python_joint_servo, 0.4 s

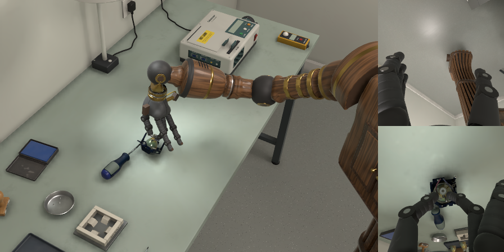R joints 29 42 74 -134 100 49, 580 -533 67, 13 12 -99, -53 85 3, 14, tips 0 -14 146, 23 99 132, 0 18 147, -23 99 132. L joints -8 142 120 -46 59 -69, 435 371 328, 0 0 -100, 0 -100 0, 126, tips 0 76 145, 23 -74 147, 0 -74 147, -23 -74 147. Torso joints 791. Camera 821 562 1214, -22 -67 -70, -96 28 3
right.servo_j([0.502, 0.733, 1.289, -2.344, 1.749, 0.850])
right.gripper.move(0.014)
right.move_thumb(0.000, -0.014, 0.146)
right.move_index(0.023, 0.099, 0.132)
right.move_middle(0.000, 0.018, 0.147)
right.move_ring(-0.023, 0.099, 0.132)
left.servo_j([-0.147, 2.472, 2.090, -0.796, 1.033, -1.203])
left.gripper.move(0.126)
left.move_thumb(0.000, 0.076, 0.145)
left.move_index(0.023, -0.074, 0.147)
left.move_middle(0.000, -0.074, 0.147)
left.move_ring(-0.023, -0.074, 0.147)
torso.move(0.791)

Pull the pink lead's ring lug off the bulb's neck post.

right.servo_j([0.497, 0.737, 1.292, -2.338, 1.748, 0.852])
right.gripper.move(0.000)
right.move_thumb(0.000, -0.007, 0.144)
right.move_index(0.023, 0.102, 0.130)
right.move_middle(0.000, 0.013, 0.145)
right.move_ring(-0.023, 0.102, 0.129)
left.servo_j([-0.149, 2.477, 2.090, -0.792, 1.030, -1.205])
